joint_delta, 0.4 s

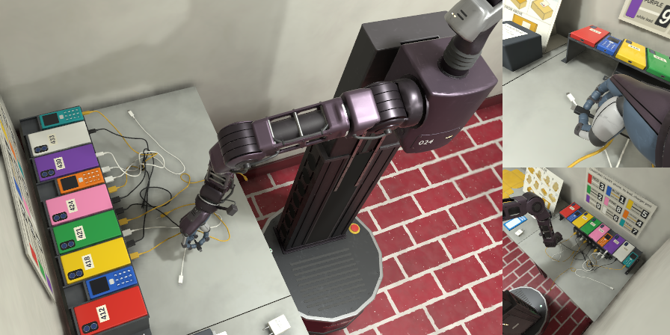R joints -19 82 -86 86 -47 -56 -132, 83 -556 72, 41 8 -91, 18 -98 0, 2, tips 15 29 90, 15 48 92, 6 38 52, -9 36 47, -18 35 42. Torso joints 840. Base. Camera 644 -769 1450, -47 27 -84, 31 94 12

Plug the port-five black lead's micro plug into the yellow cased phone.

R514525521552674517492498t501506498i501494497m500500500r500500500l500500500 B500500500
